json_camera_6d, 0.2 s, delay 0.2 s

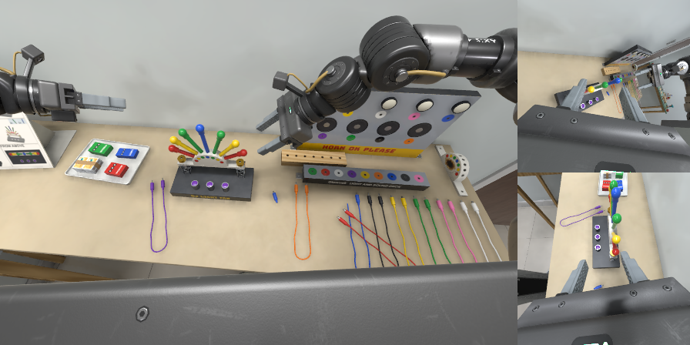R 10 -83 503, -68 34 64, -5 -90 43, 60. L -327 -157 480, 80 -7 60, 60 15 -79, 60. Base. Camera 640, 0 -54 -84
{"right": {"position": [0.010, -0.083, 0.503], "rotation": [-0.729, -0.256, -0.635, -0.053, -0.904, 0.425], "gripper": 0.060}, "left": {"position": [-0.327, -0.157, 0.480], "rotation": [0.031, -0.987, -0.160, 0.599, 0.146, -0.787], "gripper": 0.060}, "base": [0.000, 0.000, 0.000]}

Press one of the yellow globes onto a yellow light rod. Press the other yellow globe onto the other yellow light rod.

{"right": {"position": [0.021, -0.064, 0.478], "rotation": [-0.729, -0.258, -0.634, -0.054, -0.901, 0.429], "gripper": 0.060}, "left": {"position": [-0.327, -0.157, 0.482], "rotation": [0.033, -0.986, -0.161, 0.600, 0.148, -0.787], "gripper": 0.060}, "base": [0.000, 0.000, 0.000]}
